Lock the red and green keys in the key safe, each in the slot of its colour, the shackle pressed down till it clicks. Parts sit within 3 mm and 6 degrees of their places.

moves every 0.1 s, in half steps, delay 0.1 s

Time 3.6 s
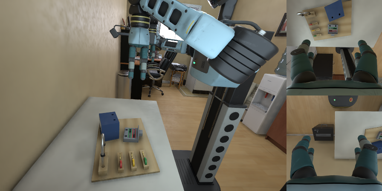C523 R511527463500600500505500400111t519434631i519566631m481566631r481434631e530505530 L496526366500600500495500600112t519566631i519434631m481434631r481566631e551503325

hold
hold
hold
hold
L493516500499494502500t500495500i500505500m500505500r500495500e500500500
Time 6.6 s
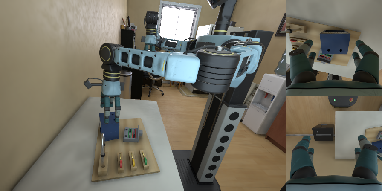C523 R511527464500600500505500400111t519434631i519566631m481566631r481434631e530505530 L472569366493600497461500592103t519560631i519440631m481440631r481560631e544513332

L501532503
L501540503
L501540503500502500500
L503536502
L503530502
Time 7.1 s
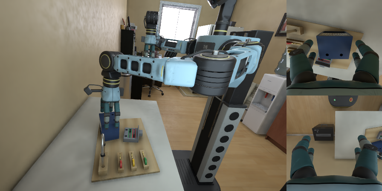C523 R511527464500600500505500400111t519434631i519566631m481566631r481434631e530505530 L472576366494600497462500592103t519560631i519440631m481440631r481560631e544516333

L502522501
L502514501
hold
hold
hold
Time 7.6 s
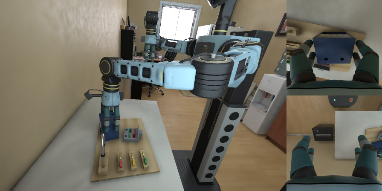C523 R511527464500600500505500400111t519434631i519566631m481566631r481434631e530505530 L472580366494600497462500592103t519560631i519440631m481440631r481560631e544517333

hold
Lt500487501i500511500m500511500r500489500
hold
Lt500488500i500511500m500511500r500489500
Lt500497499i500509499m500509499r500491499
Lt500496500i500507501m500507501r500493501
Lt500486500i500522500m500521500r500479500
